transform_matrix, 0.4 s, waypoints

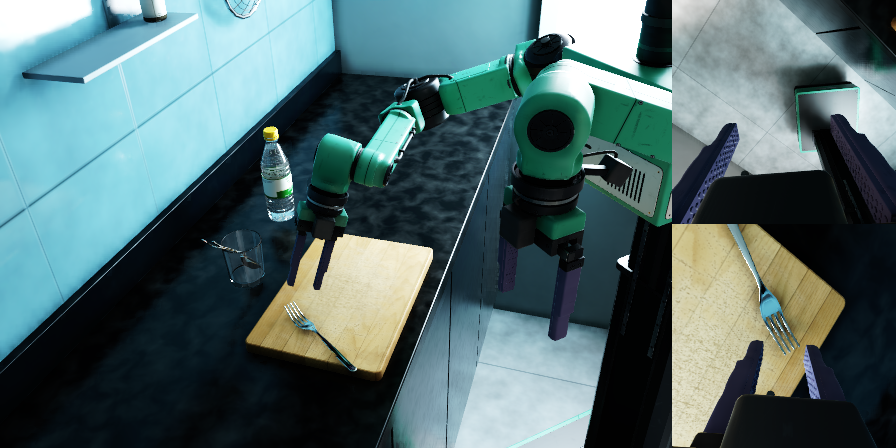R 592 -175 100, 37 6 -93, 90 -28 34, 35. L 464 252 315, 0 -1 -100, 0 -100 1, 80. Camera 861 695 813, -30 -78 -55, -91 40 -7
right matrix: 0.237 0.898 0.370 0.592 0.959 -0.278 0.061 -0.175 0.158 0.340 -0.927 0.100; gripper: 0.035
left matrix: 1.000 0.000 -0.001 0.464 0.000 -1.000 -0.005 0.252 -0.001 0.005 -1.000 0.315; gripper: 0.080

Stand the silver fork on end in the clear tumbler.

right matrix: -0.087 0.991 0.098 0.596 0.996 0.089 -0.021 -0.102 -0.029 0.096 -0.995 0.071
left matrix: 1.000 0.000 -0.001 0.464 0.000 -1.000 0.001 0.262 -0.001 -0.001 -1.000 0.316
